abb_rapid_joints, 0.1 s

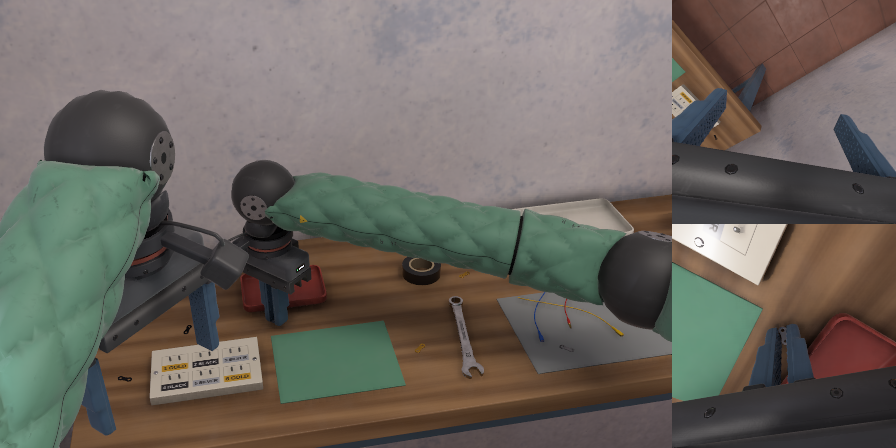R joints 73 35 -62 61 -111 97 -66, 1004 -378 778, 0 0 -100, 100 -5 0, 8. L joints 87 21 -63 92 87 -116 69, 796 0 1059, 0 0 -100, 0 100 0, 110. Torso joints 518. Camera 368 308 1515, 51 -68 -53, -81 -58 -4
T_ROB_R: MoveAbsJ [72.5,34.8,-62.3,60.9,-111.4,97.3,-66.0], vmax, fine, tool0;
T_ROB_R: g_MoveTo 7.9;
T_ROB_L: MoveAbsJ [87.4,21.5,-63.3,91.6,87.5,-115.6,68.8], vmax, fine, tool0;
T_ROB_L: g_MoveTo 110.0;
Set_torso [518.1];

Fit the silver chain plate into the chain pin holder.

T_ROB_R: MoveAbsJ [73.3,34.4,-61.6,61.6,-111.4,98.9,-58.2], vmax, fine, tool0;
T_ROB_R: g_MoveTo 8.4;
T_ROB_L: MoveAbsJ [87.4,21.5,-63.3,91.7,87.5,-115.6,68.8], vmax, fine, tool0;
